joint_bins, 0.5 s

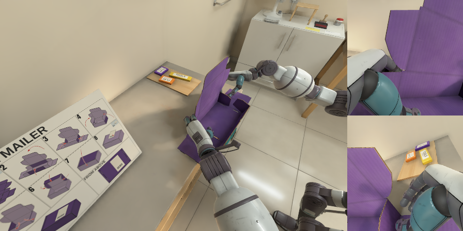R joints 44 32 -12 105 66 -53 39, 744 -145 844, 2 84 -54, 100 -5 -4, 27, tips 22 34 153, 30 81 154, 6 81 155. L joints 48 44 -34 105 70 -21 26, 743 112 827, 19 -79 -58, -94 4 -35, 59, tips 29 -22 153, 30 -102 155, 6 -102 154. Torso joints 414. Base. Camera 581 588 1416, 38 -56 -74, -82 -58 2

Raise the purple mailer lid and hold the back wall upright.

89 148 150 154 186 149 40 70 128 126 128 128 130 128 128 131 128 128 128 128 128 128 128 128 116 127 131 128 128 129 128 128 132 128 128 128 128 128
